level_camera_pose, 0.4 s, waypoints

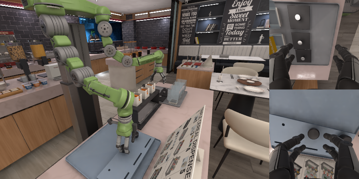R -53 479 438, 0 100 0, 30 0 95, 52, tips 18 -34 147, 18 34 147, -18 34 147, -18 -34 147. L 224 410 1169, 0 100 0, -85 0 53, 118, tips 18 66 147, 18 -67 147, -18 -67 147, -18 67 147. Base. Camera 559, -1 39 92, 100 3 0
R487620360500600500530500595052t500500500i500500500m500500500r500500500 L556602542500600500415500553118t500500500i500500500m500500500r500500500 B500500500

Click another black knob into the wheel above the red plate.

R487626359499600500531500595012t500522495i500471492m500471492r500529492 Lt500501500
